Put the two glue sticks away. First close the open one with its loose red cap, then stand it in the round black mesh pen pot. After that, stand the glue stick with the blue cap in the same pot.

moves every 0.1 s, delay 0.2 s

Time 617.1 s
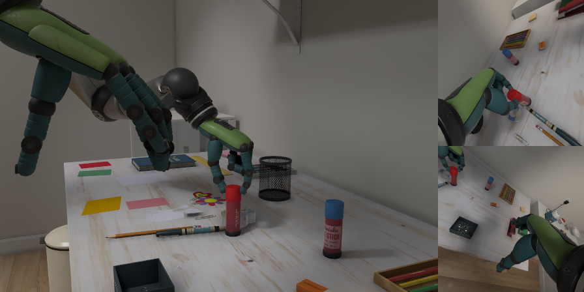C509 R471518339501600500597499524096t515488623i521606624m504606625r487607622l472604602e378511309 L506551432504600499406504534012t514471624i515433625m507455563r490457556l478459551e427516507

L503458507499494500500
L507454514499493500500
L511456522498493500500
L516462532498493500500
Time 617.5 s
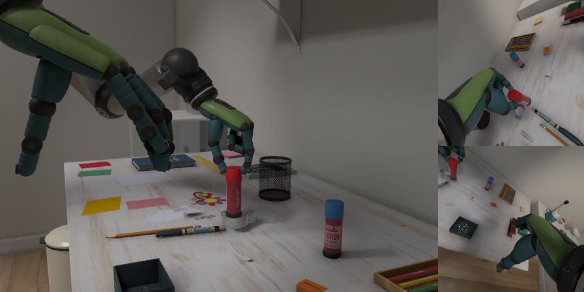C509 R471518339500600500597499524096t515488623i521606624m504606625r487607622l472604602e378511309 L506539434504600498404504529012t514472624i515433625m507455563r490457556l478459551e430514508

L519471539499493500500
L521482544499492500500
L523489547498492500500
L523496548498493500500e497488521
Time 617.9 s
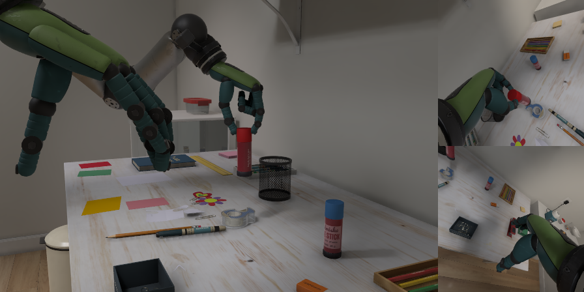C509 R471518339501600501597499524096t515488623i521606624m504606625r487607622l472604602e378511309 L512523447504600496402505518012t514472624i515433625m507455563r490457556l478459551e433508513

L524499548499493500500
L524499548499493500500
L523500548498493500500
L520501542498493499500
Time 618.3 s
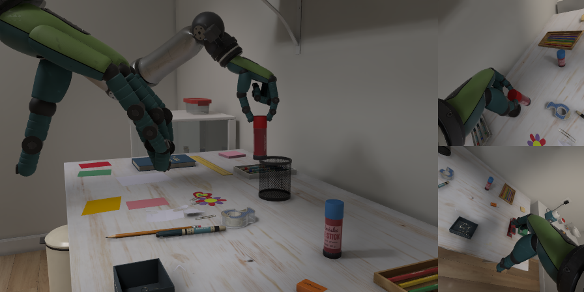C509 R471518339501600501597499524096t515488623i521606624m504606625r487607622l472604602e378511309 L522520468505600494400505507012t514472624i515433625m507455563r490457556l478459551e432503522

L517501535499492499500
L511501524499492500500
L508501517499493500500
L504502508
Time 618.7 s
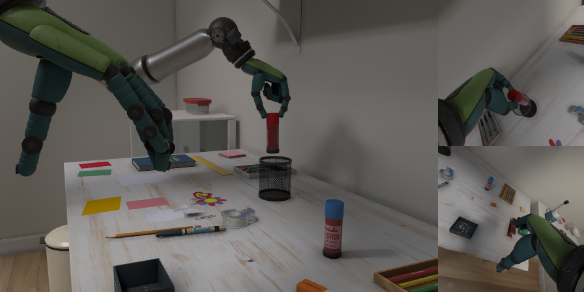C509 R471518339501600500597499524096t515488623i521606624m504606625r487607622l472604602e378511309 L531521487506600492400505496012t514472624i515433625m507455563r490457556l478459551e431500526

L502501503500499499500t502480494
hold
hold
hold
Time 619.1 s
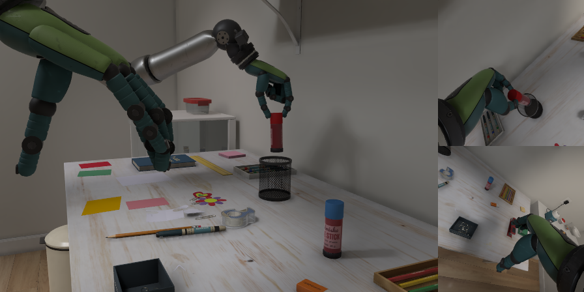C509 R471518339500600500597499524096t515488623i521606624m504606625r487607622l472604602e378511309 L533521491506599491401505489012t514472624i515433625m507455563r490457556l478459551e431500526

hold
hold
L500507500499500501500
L500514499t502483495i503518495
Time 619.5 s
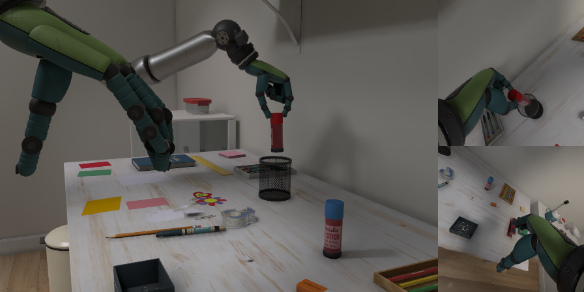C509 R471518339500600500597499524096t515488623i521606624m504606625r487607622l472604602e378511309 L533521491507599491401506489013t514472624i515433625m507455563r490457556l478459551e431500526

L500520499499500501500t502485496i502516496
L500524500t502486496i502514496
L500530499t501487497
L500535499t501488497i502513497
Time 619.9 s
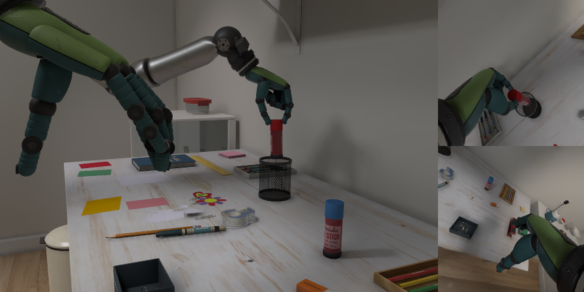C509 R471518339500600500597499524096t515488623i521606624m504606625r487607622l472604602e378511309 L533527491505599490401504489013t515472624i515433625m507455563r490457556l478459551e430501526

L501534498i502512497
L501530497t501488497i502511497
L500523498
L499517499
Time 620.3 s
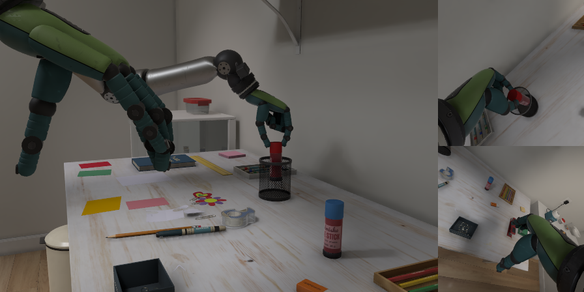C509 R471518339500600500597499524096t515488623i521606624m504606625r487607622l472604602e378511309 L534541491505599490401504489013t515473624i515433625m507455563r490457556l478459551e428506523

L500511499
L500507500
L500503500i501510497
hold
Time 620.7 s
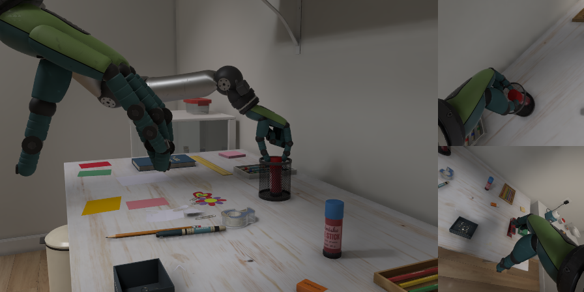C509 R471518339500600500597499524096t515488623i521606624m504606625r487607622l472604602e378511309 L534549490505599490401504489013t515473624i515433625m507455563r490457556l478459551e427508522

L500501500
hold
Lt500492498i501508498
Lt500497500i500503500
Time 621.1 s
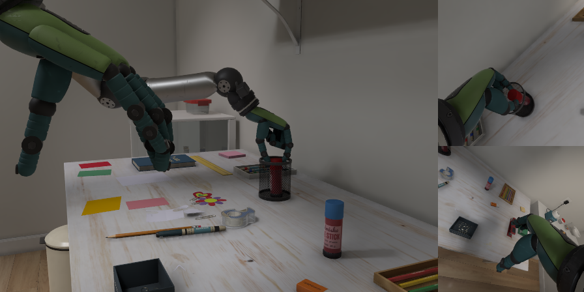C509 R471518339500600500597499524096t515488623i521606624m504606625r487607622l472604602e378511309 L534550490505599490401504489013t515472624i515433625m507455563r490457556l478459551e426509521

L500500500t500501500i500499500
Lt500501500i500499500
Lt500502500i500498500
Lt500502500
hold
Lt500503500m500501503r500502502l500501502
Lm500501504
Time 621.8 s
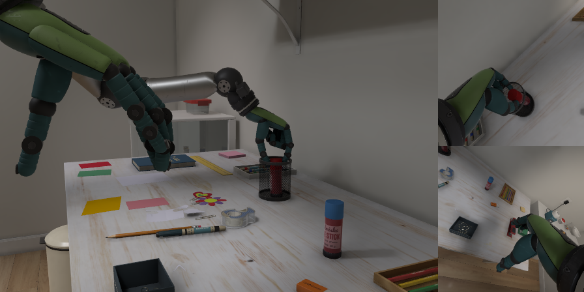C509 R471518339500600500597499524096t515488623i521606624m504606625r487607622l472604602e378511309 L533550490505599490401504489017t515475624i515430625m507455563r490457556l478459551e426509521

L500498500i500501500r500501502
L500493500t500502500m500500501l501500501
L500488500
L500484500i500499500m500500502r500500502l501501502
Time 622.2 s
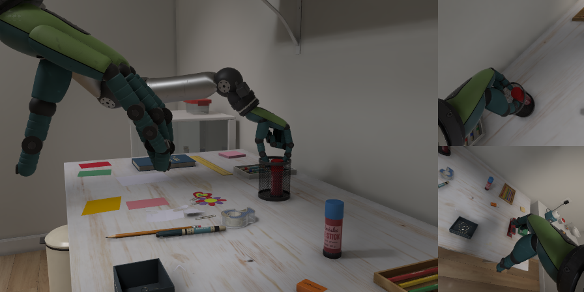C509 R471518339500600500597499524096t515488623i521606624m504606625r487607622l472604602e378511309 L534550490505599490401504489019t515477624i515430625m507456567r490459558l478460553e426509521

L501482498t500503500i500496500m500501503r500500504l500501504e504493505
L502481489500502500500t500504500i500494500m500501504
L503484478501503500500m500500505r500499503l500500504
L505489466501504500500r500500502l500500502
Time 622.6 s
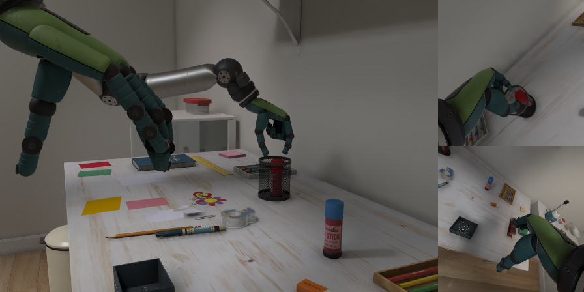C509 R471518339500600500597499524096t515488623i521606624m504606625r487607622l472604602e378511309 L534543490506599490401504489021t515479624i515429625m507457569r490459561l479460555e428506523

L507494456501506500500m500499503r500500502
L509497451502506500500l501500501
L508499451502506500500r500501501
L508500450502506500500r500501501
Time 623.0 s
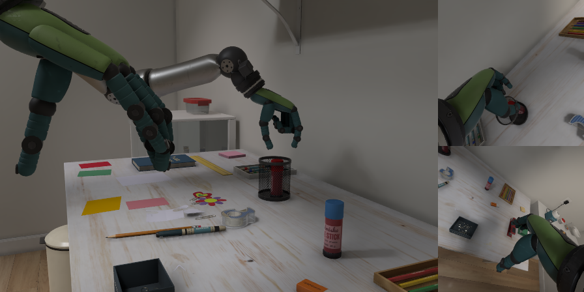C509 R471518339500600500597499524096t515488623i521606624m504606625r487607622l472604602e378511309 L536538476505599491400505496026t515482624i515424625m507457574r490459564l478461559e433506516

L508502451502506500500r500501501
L508502450502506500500
L508502451502506499500
L508502451501505499500
